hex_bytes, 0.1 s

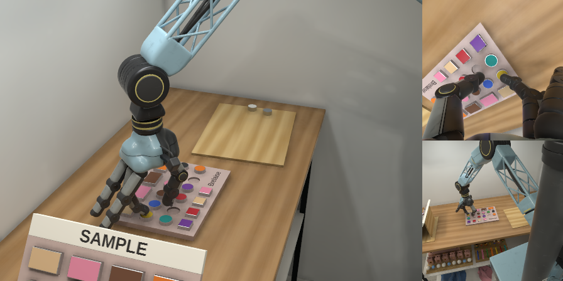R -100 647 972, 6 100 4, -84 7 -53, 32, tips 0 -29 176, 30 124 158, 0 26 177, -30 119 162. Camera 694, 1 46 89, 100 -3 0

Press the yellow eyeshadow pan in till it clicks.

7F8808831800800800C7B800800800800800800800800800800800800
